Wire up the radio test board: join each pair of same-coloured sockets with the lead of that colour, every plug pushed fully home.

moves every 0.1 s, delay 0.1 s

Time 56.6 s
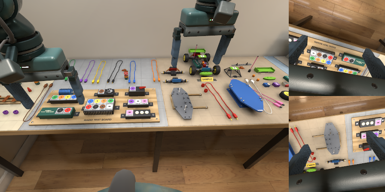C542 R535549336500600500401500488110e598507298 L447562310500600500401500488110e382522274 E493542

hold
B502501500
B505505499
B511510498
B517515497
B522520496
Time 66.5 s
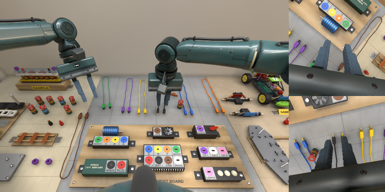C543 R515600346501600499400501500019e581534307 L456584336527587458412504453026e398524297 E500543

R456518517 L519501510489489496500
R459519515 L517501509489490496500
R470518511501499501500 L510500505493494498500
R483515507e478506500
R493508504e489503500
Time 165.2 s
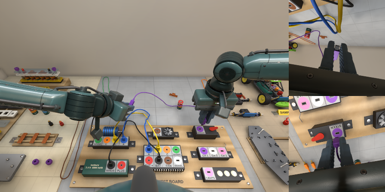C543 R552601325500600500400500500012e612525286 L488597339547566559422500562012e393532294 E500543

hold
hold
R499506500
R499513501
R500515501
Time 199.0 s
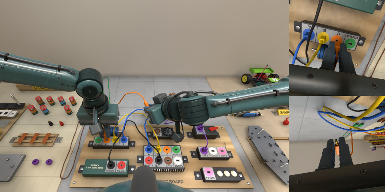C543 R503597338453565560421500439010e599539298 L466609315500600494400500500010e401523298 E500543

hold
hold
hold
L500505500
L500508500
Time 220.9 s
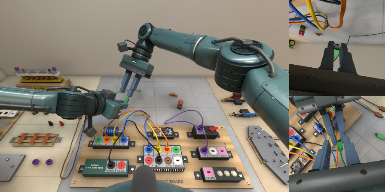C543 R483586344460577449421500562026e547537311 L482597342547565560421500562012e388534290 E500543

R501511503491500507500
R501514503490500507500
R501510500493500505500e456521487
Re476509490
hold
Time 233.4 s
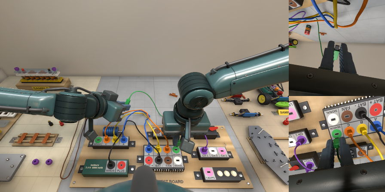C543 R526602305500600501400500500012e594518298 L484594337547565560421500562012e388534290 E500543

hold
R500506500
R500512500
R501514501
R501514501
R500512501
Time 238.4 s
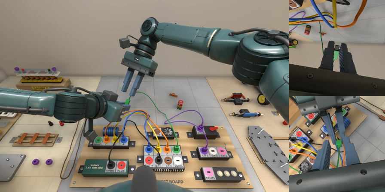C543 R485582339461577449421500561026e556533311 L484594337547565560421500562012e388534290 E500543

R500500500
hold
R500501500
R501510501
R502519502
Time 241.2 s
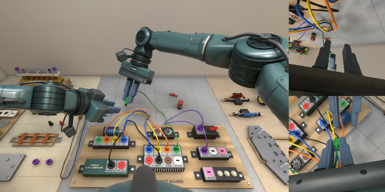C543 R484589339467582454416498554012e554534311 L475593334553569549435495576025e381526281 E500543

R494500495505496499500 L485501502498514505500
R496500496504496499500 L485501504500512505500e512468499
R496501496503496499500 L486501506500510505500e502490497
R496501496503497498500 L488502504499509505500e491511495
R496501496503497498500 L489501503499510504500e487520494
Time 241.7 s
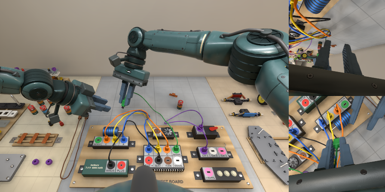C543 R482590336473587458412495547012e553532311 L466593337556575536454492589025e385511279 E500543

R496501496503497499500 L489501503499510504500e487522494
R496501496503497499500 L489501503500510504500
R496500496504497499500 L489502503500509504500
R495500496504497499500 L488502503499509504496e495514498
R492501493506494498500 L478503506498518507500e495523501
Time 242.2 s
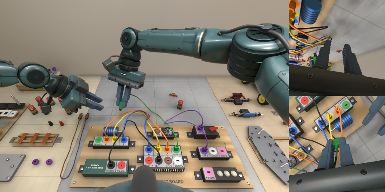C543 R479590334477590463409495542012e551530311 L460594339556579524472490595025e379521277 E500543

R487503488510490497500 L463504510498529512500
R483503484512489496500 L456505512498535514500
R483503482512488495500 L457504512498537514500
R482502482513488496500e481482493 L464504510500538514500
R480502480513488496500 L473504508504538514500e519496521
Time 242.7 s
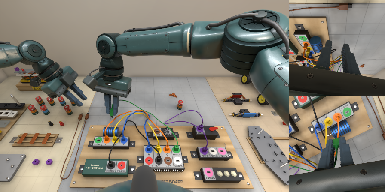C543 R471592326490597478403495523012e545525309 L440596345542591492531494595021e382529282 E500543

R479502476513489496500 L483504507507538513500e517493516
R475503471512489496500 L491504506509538512500e515494514
R479513476510490496500 L497504504510538510500e510494508
R485526485507493498500 L502503503511537509500e507494505
R492528496e488518501 L505503504512537508500
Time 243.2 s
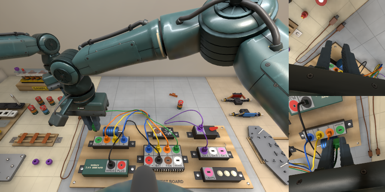C543 R460596314500600499400500502012e531517304 L434598348512598487587495550021e390526291 E500543

R497522505e497523505 L507503504512537508500
R499512507500500500500e500517504 L506502502509525505500
R500505504 L503501500504510502500
L500500500
hold
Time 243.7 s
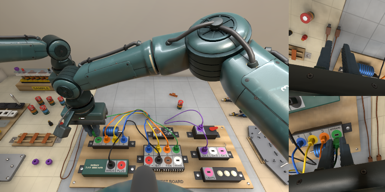C543 R458604315500600500400500500012e528525305 L436599349500600500600500507021e391524291 E500543

hold
R501504500
R501510501
R501514502
R500514502
R500512501e500512502
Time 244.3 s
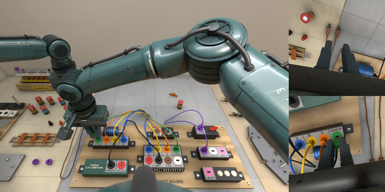C543 R459608315500600500400500500012e528527305 L436599349500600500600500507021e391524291 E500543

R500509500e503514503
R500506500
hold
hold
hold
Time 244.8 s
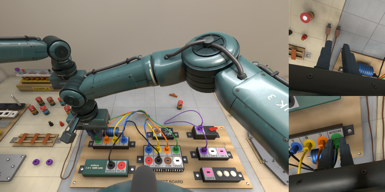C543 R458612316500600500400500501012e528532306 L436599349500600500600500507021e391524291 E500543

R500507500
R500509500
R500511500
R501513500
hold
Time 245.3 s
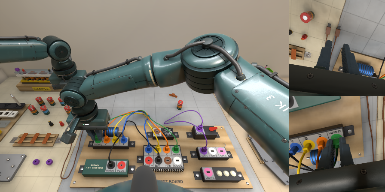C543 R458613316500600500400500501012e528533306 L436599349500600500600500507021e391524292 E500543

hold
hold
R501504500
R501500500
R501499499
hold
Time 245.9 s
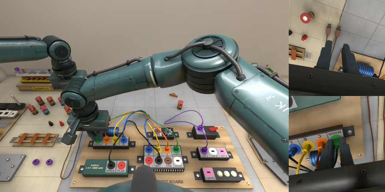C543 R459613316500600500400500501012e528533306 L437599349500600500600500507021e392524291 E500543

hold
R500500500500500500500
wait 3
R500500500500500500510
R500500500500500500508
hold
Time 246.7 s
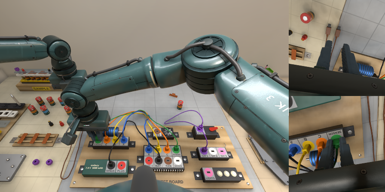C543 R459613316500600500400500501016e528533306 L436599349500600500600500507021e391524291 E500543

hold
R501494500 L500505500
R501479500 L500517500
R506468501497502500500 L500526500
R516468502492507502500 L500525500
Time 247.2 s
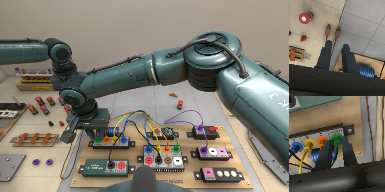C543 R459611316500600500400500501020e529531306 L437601349500600500600500507021e392526292 E500543

R528473505489510504500 L500519500
R540480508489511504500e549492509 L500509500
R548485510489511504506e553494507
R550487511489510503500
R549488511489509503500
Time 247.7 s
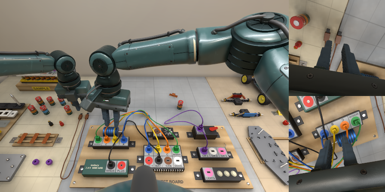C543 R473596318493599485401495516020e551525310 L436611349500600500600500507021e392530293 E500543

R549489511490509503500
R550488511490509503500
R550488511490509503500e544502490
R549488511489509503500e540502488
R550487512489509503500e536502487
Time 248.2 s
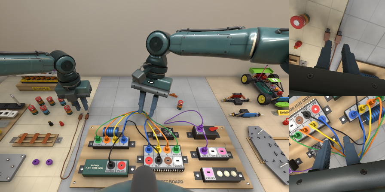C543 R504589325481593467407494536026e579527307 L436610349500600500600500507021e392530293 E500543

R550487512490509503500
R550487512490509503500
R548488511490509503500
R547488511490509503500
R542489510491508502500
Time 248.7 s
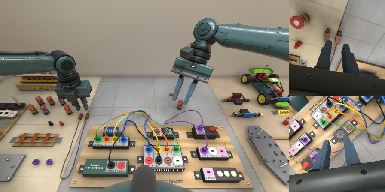C543 R531581331468583455415496553026e597530299 L436610349500600500600500507021e392530293 E500543

R533491508493506502500e509499494
R522494506495504501500
R511497503498502500500 L500501500
hold
hold
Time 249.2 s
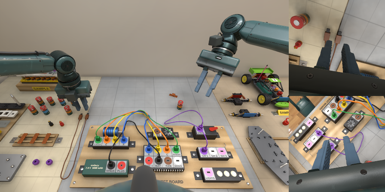C543 R547577335460576449422500562026e602531296 L436611349500600500600500507021e392530293 E500543

hold
hold
hold
R499500501
hold
hold
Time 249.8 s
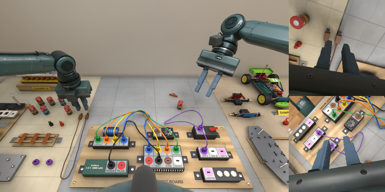C543 R547577335460577449421500562026e602531296 L436611349500600500600500507021e392530293 E500543

hold
L501509503
L503518506500501500500
L503522506e509508508
L502521505
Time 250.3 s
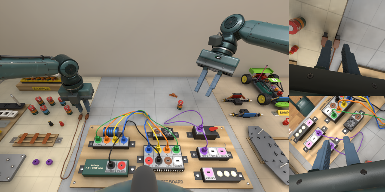C543 R547577335460577449421500562026e602531296 L437616350500600500600500506021e394532294 E500543

L501516503
L500513501
L500507500
L500503500
hold
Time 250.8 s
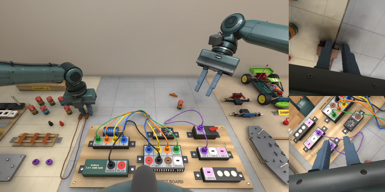C543 R547577335460577449421500562026e602530296 L438622351500600500600500506021e396535297 E500543

hold
L500500500500500500479
hold
hold
hold
hold
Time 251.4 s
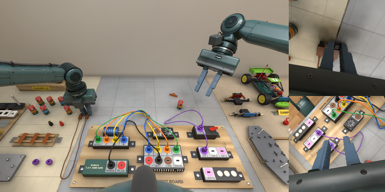C543 R547577335460577449421500562026e602530296 L438623351500600500600500506012e396535297 E500543

hold
L500486500
L500470498
L501456489e489477489
L501449478e484472482
L501449467e479474475
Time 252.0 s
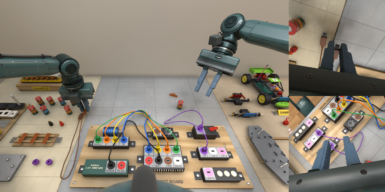C543 R547577335460576449421500562026e602531296 L438611349500600500600500506012e393530294 E500543

L501453458500500499500e476479470
L501457454501500498500e475484466
L501458452502500498500e474489462
L500456454504500496500e474495458
L499453459507498493500e475501455
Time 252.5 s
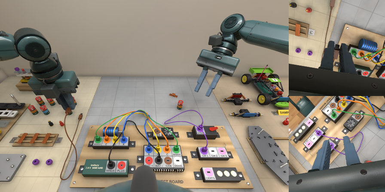C543 R547577335460576449421500562026e602531296 L438585327502600503600498506012e380519276 E500543

L494448474509489490500e477506455
L489444490510480486500e482510459
L485446510508472482500e489509471
L482449526506466480500e494504482
L483455535504464479500
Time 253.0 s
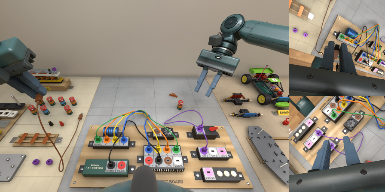C543 R547577335460577449421500562026e602531296 L433557317520595523591474531012e369522254 E500543

R500500500 L485460538502464477500
L487462538499464476500
L489463536497465475500
L492463533496466474500
L494464527494467474500e505488506
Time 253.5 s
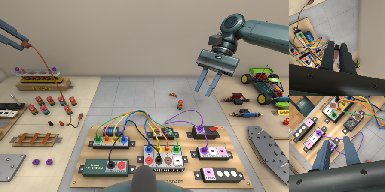C543 R547577335460577449421500562026e602531296 L426534337536582544533445577012e369520254 E500543

L497462519492468473500e505487503
L500460512491469471500e504489501
L502459502489470471500e503490498
L505455493488471471500e503488497
L511450490487474474500e508480501
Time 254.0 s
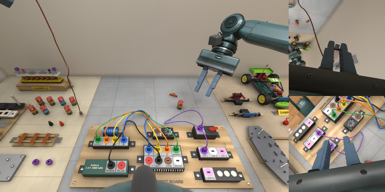C543 R547577335460577449421500562026e602530296 L425512346545569556456463581012e372513256 E500543

L516447492486477477500e514472505
L518452499489484484500e518470508
L518463507494491492500
L518481514498496497500
L519495519
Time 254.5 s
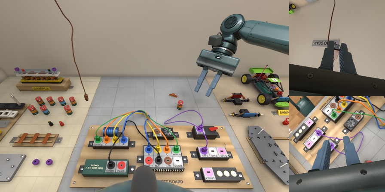C543 R547577335460577449421500562026e602531296 L433487344547565560422499563012e380500259 E500543

L519500521
L519501521
L519501520
L519500519
L517500517e515492511
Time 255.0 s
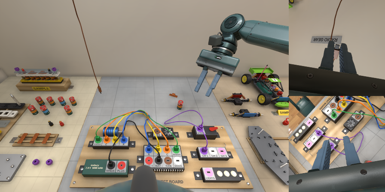C543 R547577335460577449421500562026e602531296 L444485355547565560421500562012e388495268 E500543

L514500514
L510500510
L507500508
hold
hold
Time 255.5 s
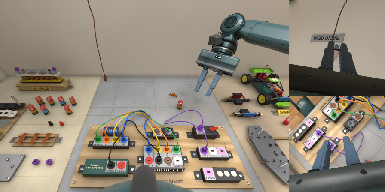C543 R547577335460577449421500562026e602530296 L451485362547565560421500562012e394492273 E500543

hold
hold
hold
L500504500
L500522500
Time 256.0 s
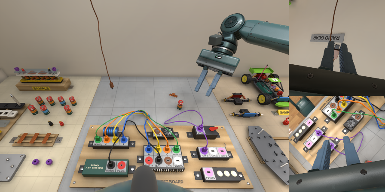C543 R547577335460577449421500562026e602530296 L451485362547564560421500562012e394492273 E500543

L500542500e480517494
L500554500e478521493
L501558499e480522494
L503559498e482521495
L505558496e485519495
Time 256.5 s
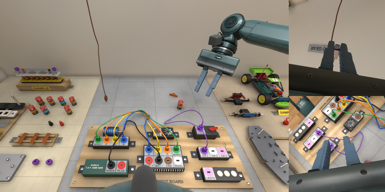C543 R547577335460577449421500562026e602530296 L451508362547564560421500562012e385500271 E500543

L509557493e488517496
R498500500 L514555490e492514498
R487497503 L518554487e495510500
R474494506 L521552485e498507503
R463491508 L523550483e501504506
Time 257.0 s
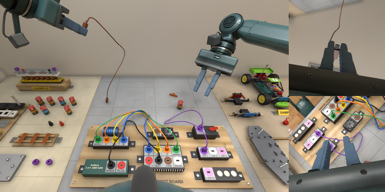C543 R544577336460576449421500562026e600530297 L457539358547564560421500562012e379509269 E500543

R456490510 L525550481e504506511
R454489511 L525550481e504515516
R454490511 L525549482e505520520
R454490510 L525549483
R455490510 L524549483500500500500
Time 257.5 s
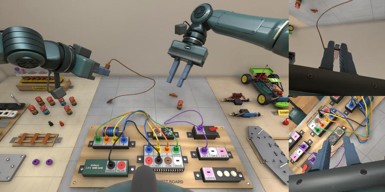C543 R521571341460576449421500562026e583528306 L470567347547565560421500562012e381515276 E500543

R454492509 L523547483
R454496507 L521542485
R455505502e460503503 L517533488
R458516496e469506501 L513524491
R469525490e484510502 L506513495
